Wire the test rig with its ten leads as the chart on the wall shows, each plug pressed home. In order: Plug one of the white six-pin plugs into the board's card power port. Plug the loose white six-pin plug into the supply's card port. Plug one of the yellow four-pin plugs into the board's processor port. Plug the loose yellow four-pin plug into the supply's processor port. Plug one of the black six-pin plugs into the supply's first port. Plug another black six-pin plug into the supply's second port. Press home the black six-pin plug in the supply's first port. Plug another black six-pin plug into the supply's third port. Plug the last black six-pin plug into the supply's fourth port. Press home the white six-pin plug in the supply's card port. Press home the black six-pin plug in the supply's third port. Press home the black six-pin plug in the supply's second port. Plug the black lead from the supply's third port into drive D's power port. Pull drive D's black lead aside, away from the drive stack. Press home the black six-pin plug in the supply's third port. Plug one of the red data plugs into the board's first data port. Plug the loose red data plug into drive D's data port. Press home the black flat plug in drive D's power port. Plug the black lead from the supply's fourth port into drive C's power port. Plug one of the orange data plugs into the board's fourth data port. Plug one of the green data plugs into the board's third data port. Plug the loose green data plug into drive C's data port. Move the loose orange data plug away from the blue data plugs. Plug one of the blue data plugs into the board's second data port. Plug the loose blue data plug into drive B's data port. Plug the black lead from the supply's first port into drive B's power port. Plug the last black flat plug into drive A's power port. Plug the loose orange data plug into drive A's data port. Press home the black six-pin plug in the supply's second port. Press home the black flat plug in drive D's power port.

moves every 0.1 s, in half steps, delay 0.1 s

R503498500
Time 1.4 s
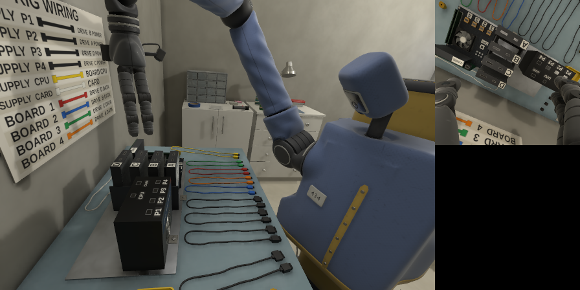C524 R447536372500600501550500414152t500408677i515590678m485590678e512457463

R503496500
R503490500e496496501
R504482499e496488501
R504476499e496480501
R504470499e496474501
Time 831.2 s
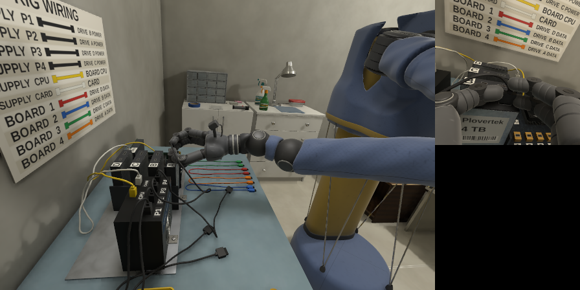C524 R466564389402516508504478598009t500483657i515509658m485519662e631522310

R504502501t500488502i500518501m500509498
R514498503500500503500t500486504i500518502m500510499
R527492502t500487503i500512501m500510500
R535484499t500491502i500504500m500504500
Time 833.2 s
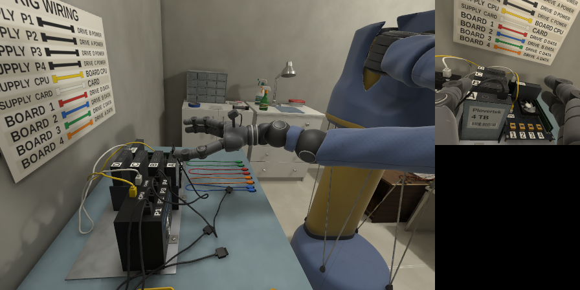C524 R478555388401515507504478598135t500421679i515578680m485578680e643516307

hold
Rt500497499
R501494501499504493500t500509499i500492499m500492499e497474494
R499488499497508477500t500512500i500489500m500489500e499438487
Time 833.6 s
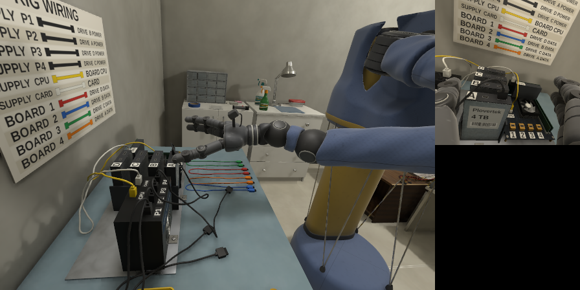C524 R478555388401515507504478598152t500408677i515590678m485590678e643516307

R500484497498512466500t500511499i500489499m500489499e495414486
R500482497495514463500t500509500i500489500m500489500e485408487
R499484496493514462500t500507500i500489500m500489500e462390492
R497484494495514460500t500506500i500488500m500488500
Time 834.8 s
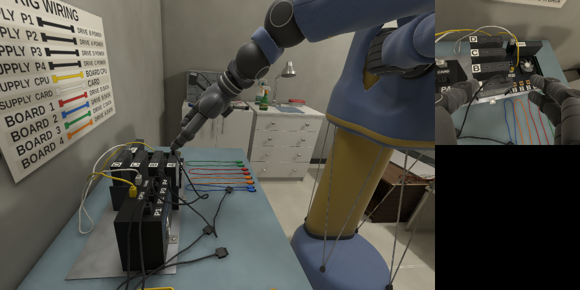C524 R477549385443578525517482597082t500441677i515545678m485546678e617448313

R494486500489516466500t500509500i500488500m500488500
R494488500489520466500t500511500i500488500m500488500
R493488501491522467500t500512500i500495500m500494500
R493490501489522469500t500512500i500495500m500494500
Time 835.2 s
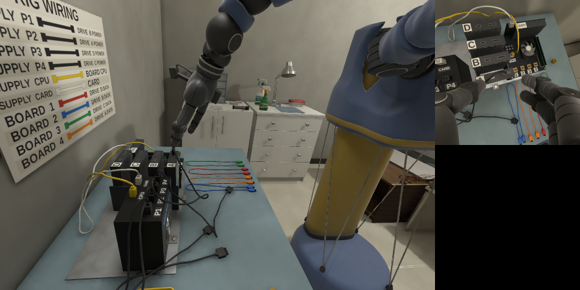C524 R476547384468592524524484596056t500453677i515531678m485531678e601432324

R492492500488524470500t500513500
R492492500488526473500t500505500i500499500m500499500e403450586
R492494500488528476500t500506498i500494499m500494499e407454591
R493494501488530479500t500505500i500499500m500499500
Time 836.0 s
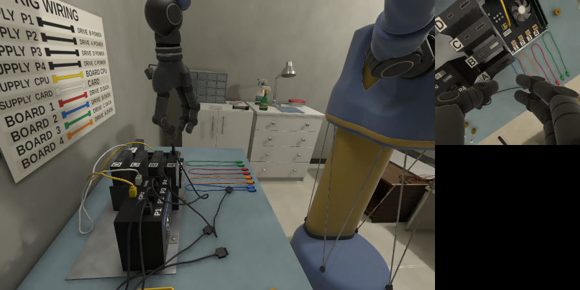C524 R473546383511599511556485581023t500476675i515521677m485521677e567412358

R494500500490536490500
R494500503493536493500
R494500503493538496500
R496500501494538497500
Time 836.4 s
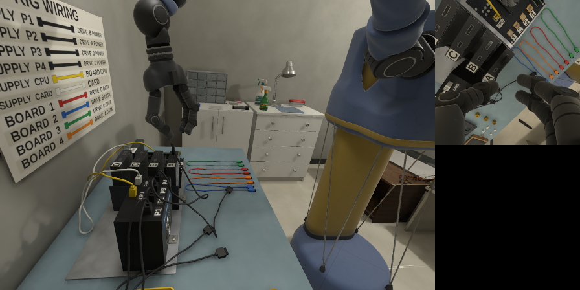C524 R471546383520598501575485565029t500473676i515525678m485525678e557407374

R496500501496538499500
R493502501497538500500
R494504503500538500500
R496504501501538501500
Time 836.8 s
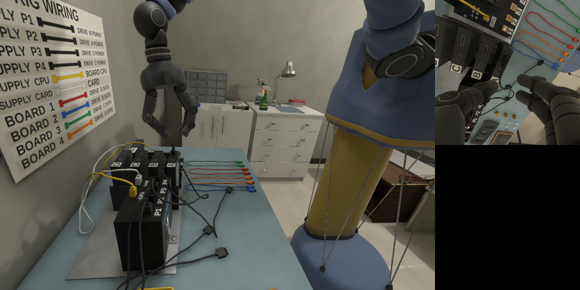C524 R470547382520598492590485541029t500473676i515525678m485525678e553403385

R494502500501538501500
R494500500501538501500e484496532
R496502501501538501500
R496502501501538501500
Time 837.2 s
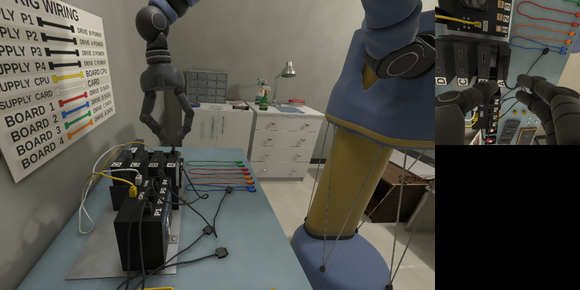C524 R468549382517598488598485513029t500473676i515525678m485525678e552401390

R496502501503538500500
R496502501501538499500
R496502501500538500500e489510511
R496502501501538501500e492516491
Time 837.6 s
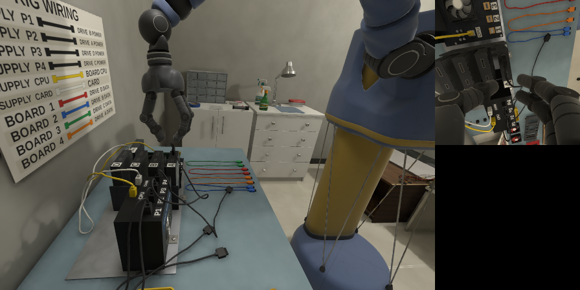C524 R466550382513598485598484484029t500473676i515525678m485525678e551399395

R494502500503538500500
R496502499501538499500
R497502503500530500500
hold
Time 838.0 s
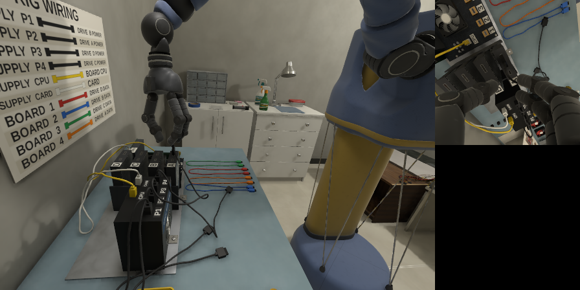C524 R465551381509598483589485457029t500473676i515525678m485525678e552398395

hold
hold
hold
R506512511504502501500
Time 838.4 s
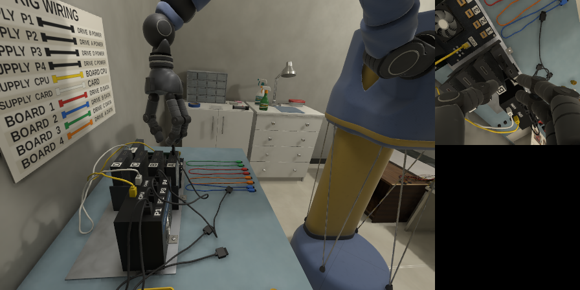C524 R465551381507598482586485452029t500473676i515525678m485525678e552398396

R508528520507502502500t500506498i500496499m500496499
R511530520507500502500t500503500i500497500m500497500
R510524519t500505499i500496499m500496499
R507518516503500500500t500512496i500491497m500490497
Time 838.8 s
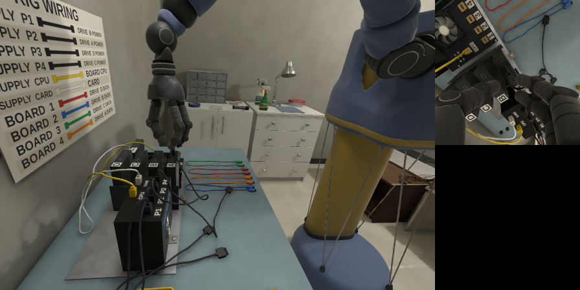C524 R466556384507599486586487450024t500477675i515523677m485523677e552400392

R505514514t500501500i500499500m500499500
R506508509t500506498i500495499m500495499
Rt500494503i500504502m500504502
Ri500503502m500502502
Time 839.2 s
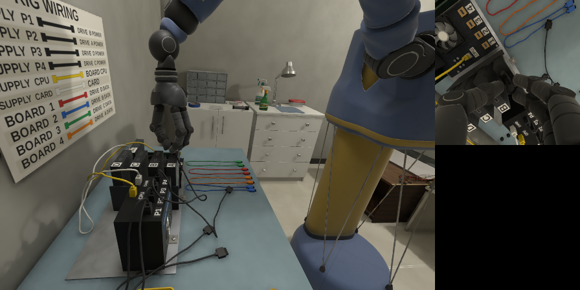C524 R467560386507599487586488450014t500482674i515518676m485519677e551402391

hold
Rm500501501
hold
hold
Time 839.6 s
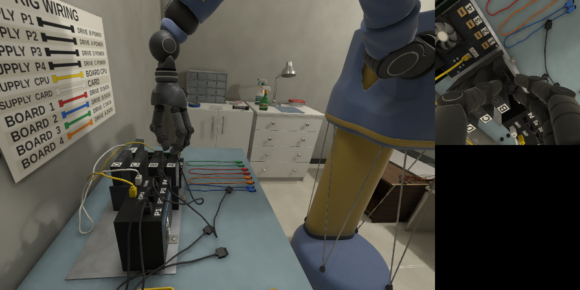C524 R467560386507599487586488450021t500478676i515521678m485522679e551402391

hold
hold
R501496507m500499500
R500496511
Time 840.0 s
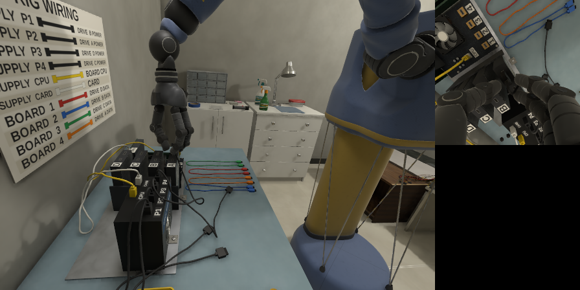C524 R467560386507599487586488450021t500478676i515521678m485522679e551402391

Rm500499499
hold
Rm500499499
hold
Rt500504500i500495500m500496500
Rt500505500m500495500
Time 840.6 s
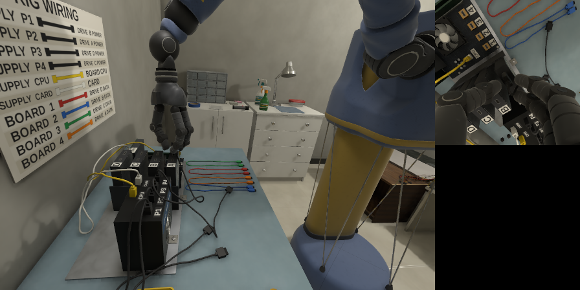C524 R466560387507599487586488450021t500478677i515521678m485521678e550402392

Rt500505500i500494500
Rt500505500i500494500m500495500
Rt500505500i500494500m500495500
Rt500505500i500494500m500495500
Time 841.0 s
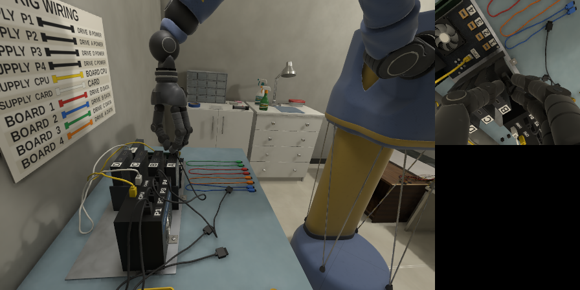C524 R466560388507599487586488450010t500484677i515515678m485517678e550402392

Rt500505500i500494500m500494500
Rt500501500i500499500m500494500
Rt500499500m500494500
Rm500493500
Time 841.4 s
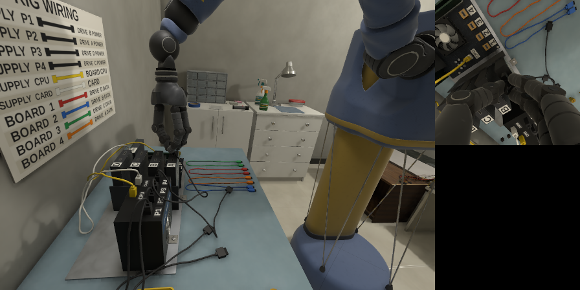C524 R466560388507599487586488450001t500488677i515510679m485512679e550402392

Ri500499499m500493499
Rt500503499i500497499m500497499
Rt500508497i500493497m500496497
Rm500495497
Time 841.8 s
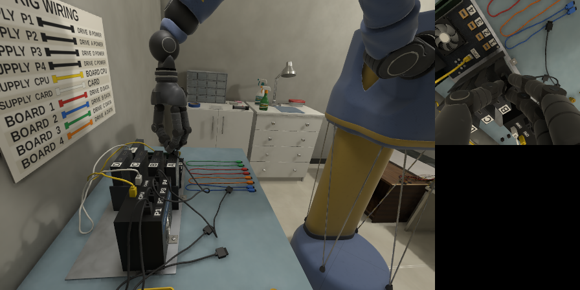C524 R466560388507599487586488450000t500486677i515510678m485506679e550402392

hold
hold
Rt500505498i500495498m500497498
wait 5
R503490503
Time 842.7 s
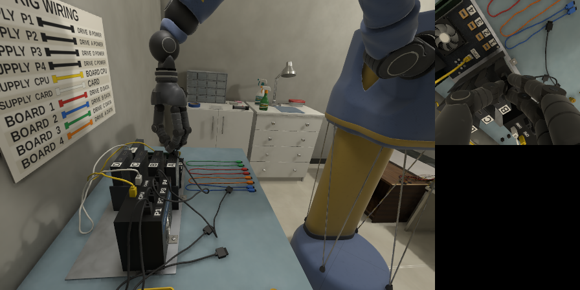C524 R466560388507599487586488450000t500488676i515510678m485506678e550402392

R503482503
R503462503
R501442501
R501426501
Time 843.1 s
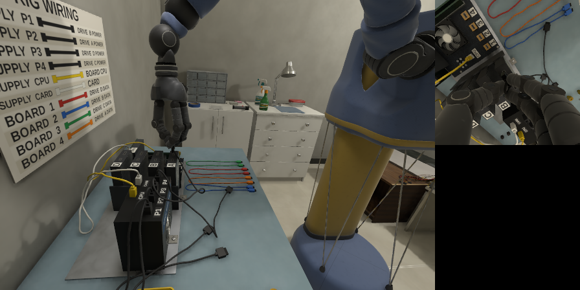C524 R466555388507599487586488450000t500489676i515508677m485507677e552400392

R500420503
R487414501
R475410503501500501500e510494496
R460408502503500503500e504500490
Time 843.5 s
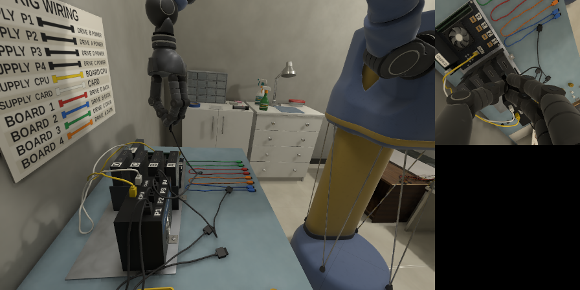C524 R464538387506599487586488450000t500489676i515508677m485507677e558392395

R452408499504500504500e496498510
R448406501504500504500e490494530
R448406504504500504500
R443410496503500506500
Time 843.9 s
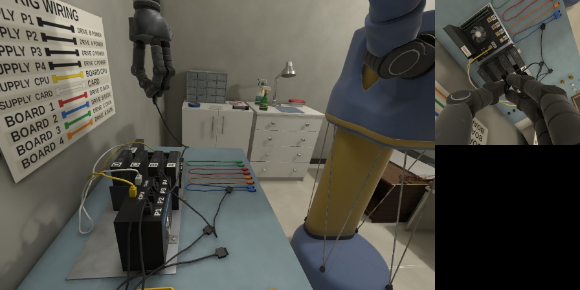C524 R454518387503600491586493450000t500489676i515508677m485507677e561389395

R439424484503500506500
R437460458
R437498436503500503500
R442528423
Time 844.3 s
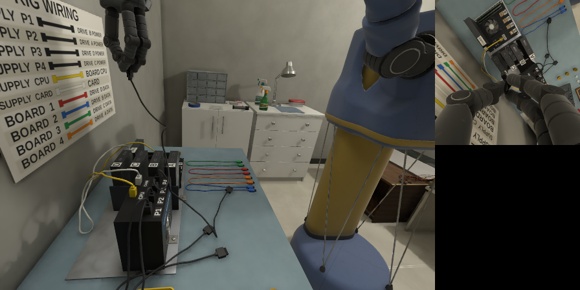C524 R440506381500600493586496450000t500489676i515508677m485507677e557390401

R449542422
R456556432
R460566447
R471582478
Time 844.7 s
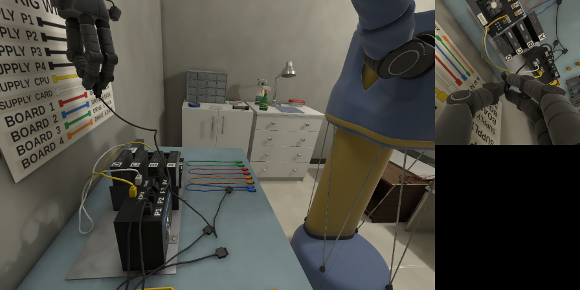C524 R428516365500600494586497450000t500489676i515508677m485507677e546404399

R483594511
R500592540
R512582558
R526566572
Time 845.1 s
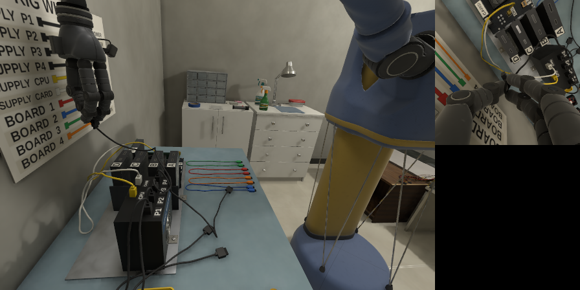C524 R425536368500600494586497450000t500489676i515508677m485507677e539415396

R532550575499500501500
R528546557
R519550537
R512554521
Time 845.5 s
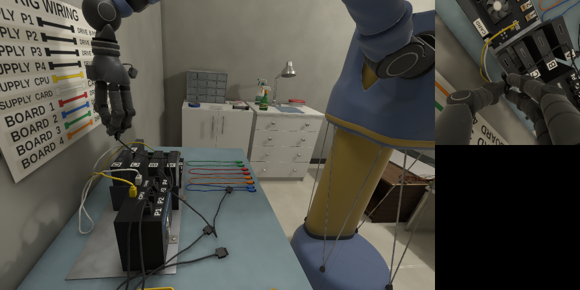C524 R430548381499600493586497450000t500489676i515508677m485507677e539415395

R510550516
R508528509
hold
hold
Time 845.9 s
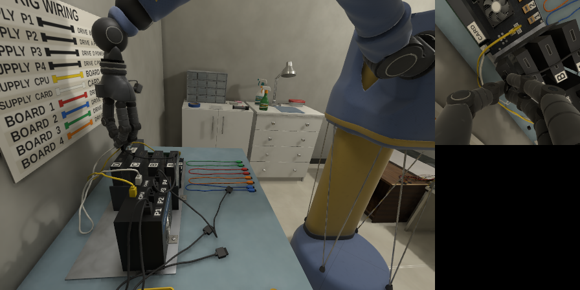C524 R431557384500600493586497450000t500489676i515508677m485507677e538419393

hold
hold
hold
R499502499502494493500
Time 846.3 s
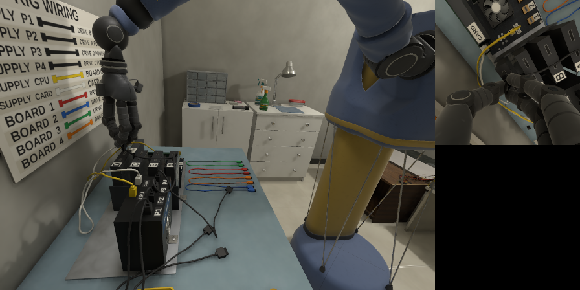C524 R431557384499600493586497450000t500489676i515508677m485507678e538419393

R497502497503488486500
R499502501502492487500
hold
R504496501
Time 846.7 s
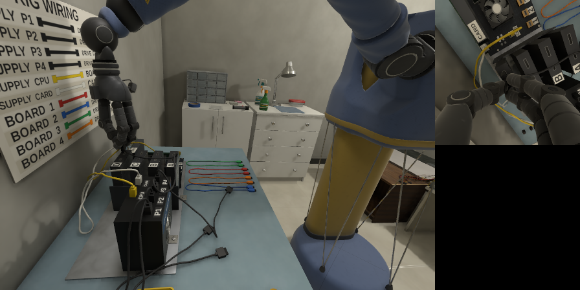C524 R431558383507600495589491454000t500489676i515508677m485507678e534423397

hold
hold
hold
hold
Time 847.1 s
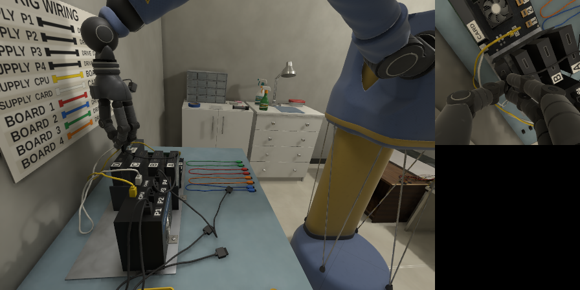C524 R431558383507600495589491454000t500489676i515508677m485507678e534423397

R501498501
hold
R503496503
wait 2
R503498503500498500500
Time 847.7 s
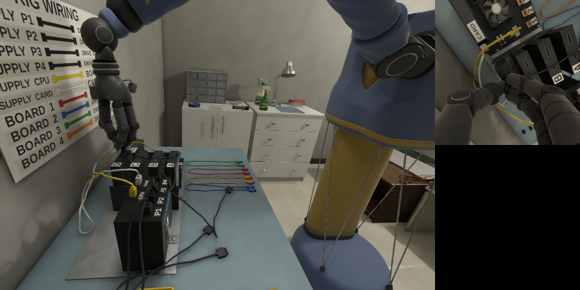C524 R431558383507600495588491454000t500489676i515508677m485507678e533424398

R506500503
R506500503
R504500501
R503502503m500496499
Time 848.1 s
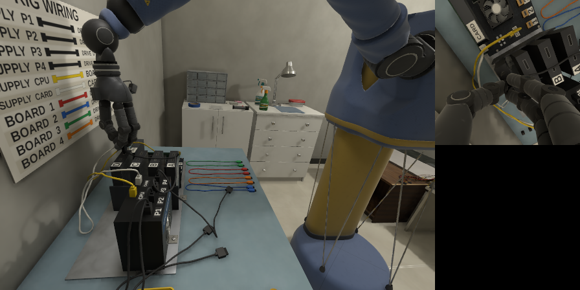C524 R431559383507600495589491455000t500489676i515508677m485507678e533424397

R501502504
R501502501
R503504500
R503506500
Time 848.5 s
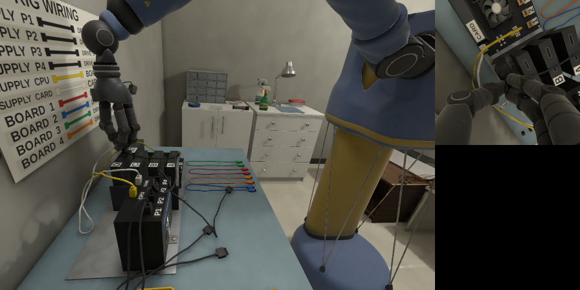C524 R431559383508600495589491455000t500489676i515508677m485506678e533424397

R503506503
hold
hold
R503508506
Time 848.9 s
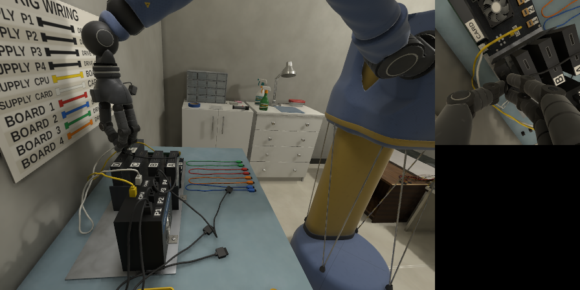C524 R431560383507600495589491455000t500489676i515508677m485506678e533425397

R501510507
R501512507
R500516508
R500516508
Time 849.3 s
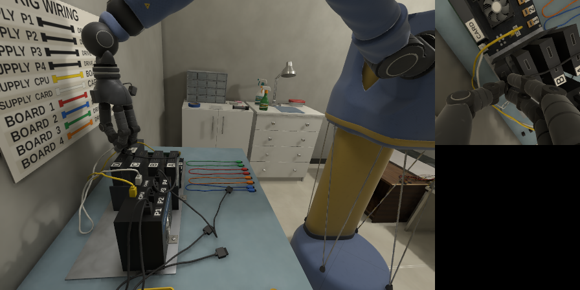C524 R431561383507600495589491455000t500489676i515510678m485506678e533426397

R501510507
R504504504t500506498i500493498m500496498
hold
Rt500508497i500492497m500495498
